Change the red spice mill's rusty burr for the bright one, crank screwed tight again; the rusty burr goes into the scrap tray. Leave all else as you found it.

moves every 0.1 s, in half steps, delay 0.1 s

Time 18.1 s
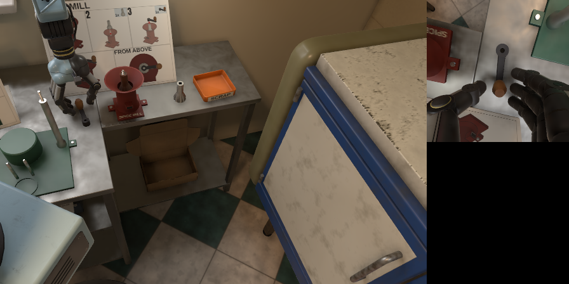C553 R411711440507599486415499448043t500467676i530532678m500533678r470532678e429543395

R500432500
R504406502e506422479
R512400501500500500500e511416475
R527398505502500502500e527414471
R543404508504502502500
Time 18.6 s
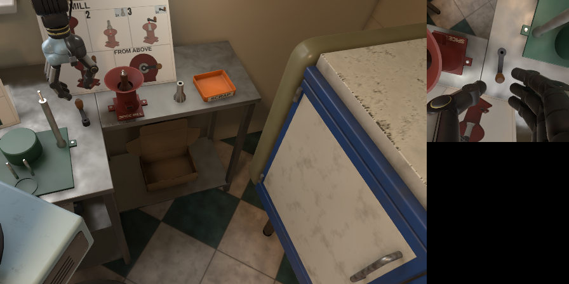C553 R413690441507599487415499448043t500467676i530532678m500533678r470532678e431527391

R564416513504502504500
R578430516507502505500
R592448518509504505500
R598462518509504505500
R601480522509502505500
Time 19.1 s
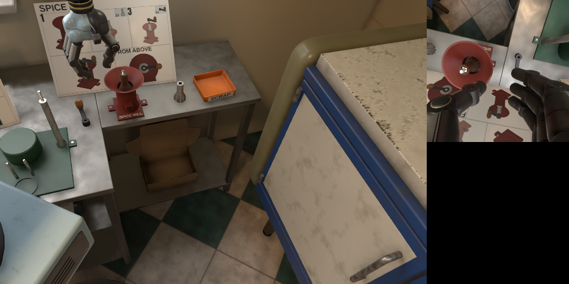C553 R433671444503600495414500450042t500467676i530532678m500533678r470532678e446509383

R597498520509502505500
R562530512506502503500
R523558504
R500564500
R498550502
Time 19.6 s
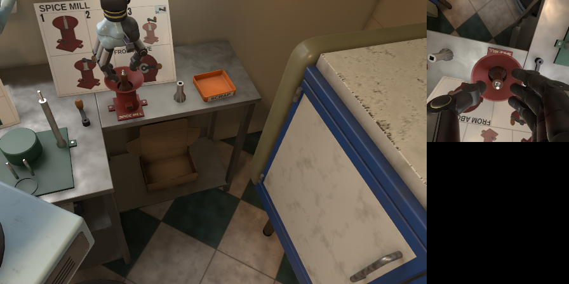C553 R449677448500600499413500451042t500467676i530532678m500533678r470532678e461512382

R502526498
hold
hold
hold
R500500500t500510500i500490500m500491501r500490500
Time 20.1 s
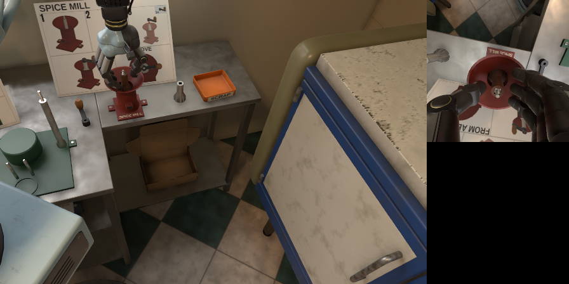C553 R449682448500600500413500451042t500467676i530532678m500533678r470532678e461517385

Rt500513500i500489499m500484495r500489499
Rt500511500i500488499m500484495r500488499
Ri500488498m500484494r500488498
Rt500504500i500488498m500485493r500488498
Rt500506500i500488498m500485494r500488498
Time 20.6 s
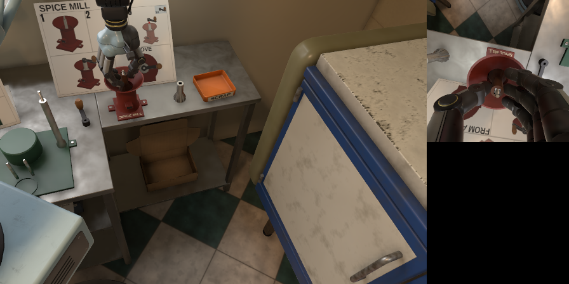C553 R449682448500600500413500451018t500477676i530517677m500518674r470517677e461517385

Rt500508499i500489497m500485493r500489497
Rt500511498
Rt500513497
Rt500514495
hold
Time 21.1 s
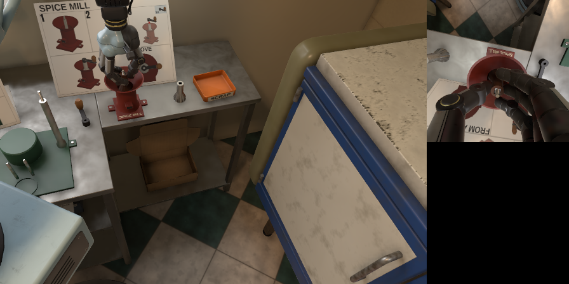C553 R449682448500600500413500451017t500478677i530505674m500518674r470505674e460517385

hold
R500472500
R500442500
R500424498
R498422498e499446470
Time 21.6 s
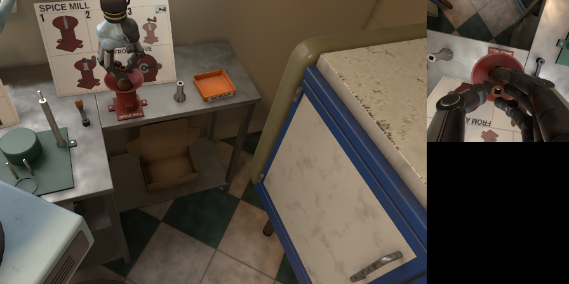C553 R450674448500600500413500451017t500479677i530505674m500519674r470505674e461513383

R498422502e499446468
R504424504e507454469
R538446514e526478479
R573474529e546506493
R593504541e557530504
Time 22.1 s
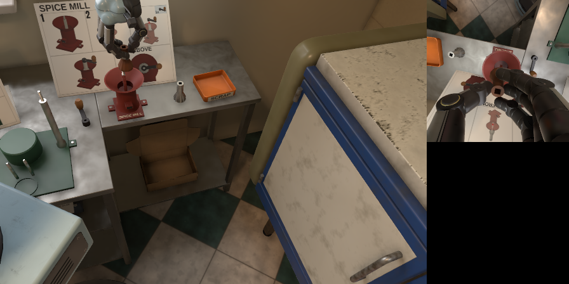C553 R455657450501600500413501451017t500479677i530505674m500519674r470505674e463500375

R597522542e558546512
R595532538e554554514
R595534538e552556515
R596536538502500500500e550558513
R596534538
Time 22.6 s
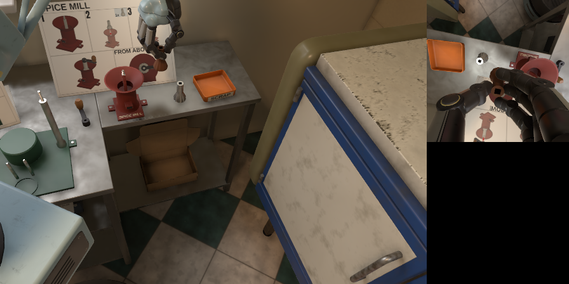C553 R481664461500600499413500451017t500479677i530504674m500519674r470504674e478513378

R595534538
R593534539
R593536539
R593538541
R591542539
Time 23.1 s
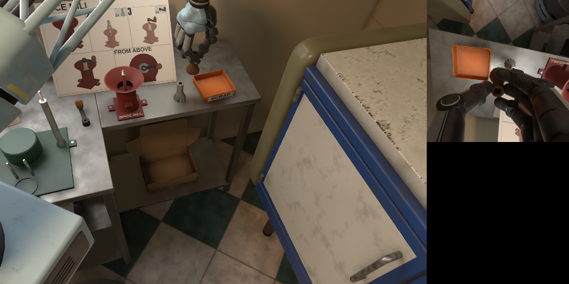C553 R507674471500600499413499451017t500479677i530504674m500519674r470504674e491532381

R584548535
R561548526
R536544516
R515526508
hold
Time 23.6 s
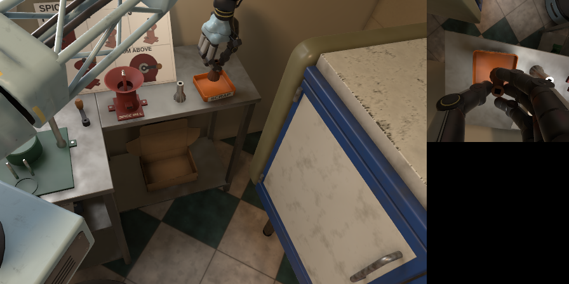C553 R524686478500600499413499451017t500479677i530504674m500519674r470504674e497556383

hold
hold
R500524500
R500548498
R498558498
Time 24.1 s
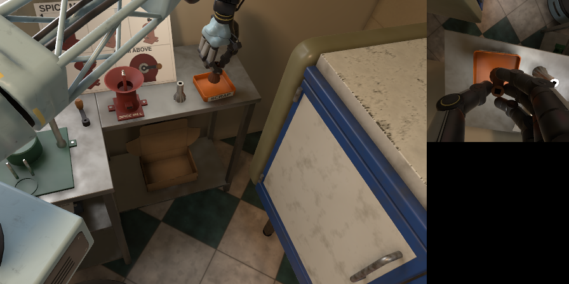C553 R524690478500600500413500451017t500479677i530504674m500519674r470504674e497559383

R498548500502498500500
R498536498
R500524500
hold
hold
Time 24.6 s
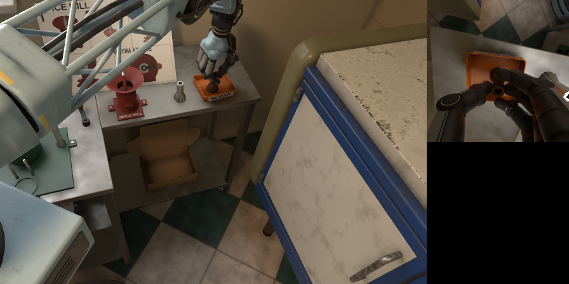C553 R524700478500600500413500450017t500479677i530504674m500519674r470504674e496569384

R500504498
hold
Rt500488500i500514505m500508500r500514505
Rt500486499i500512503m500507498r500512503
Rt500487498i500511502m500507498r500511502
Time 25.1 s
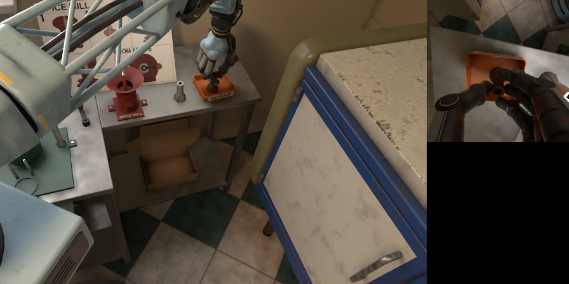C553 R524700478500600500413500450022t500476676i530511676m500522673r470511676e496569384

Rt500487499i500510501m500511500r500510501
R500500500t500496500i500511501m500508503r500511501
Rt500500501i500512501m500503503r500512501
Rt500503501i500511501m500499503r500511501
Rt500503500m500499502
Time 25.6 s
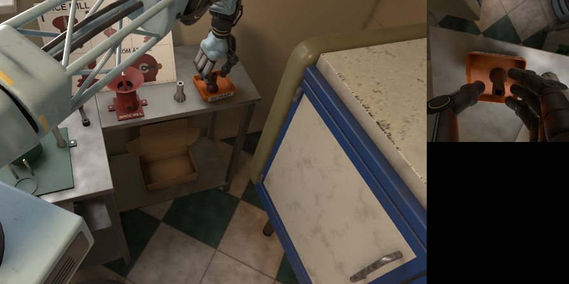C553 R524701478500600500413500450044t500465676i530527678m500532675r470527678e496569384

Rt500502500m500501503
Ri500501500m500501502r500501500
hold
hold
R500470500
R496440496
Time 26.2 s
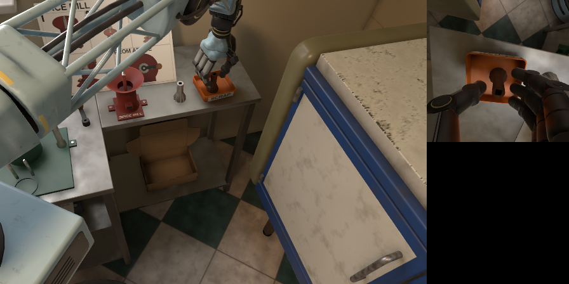C553 R524700478500600500413500450043t500467676i530532678m500533678r470532678e496569384

R474428487
R445440472
R424458462
R415474455
R413490453
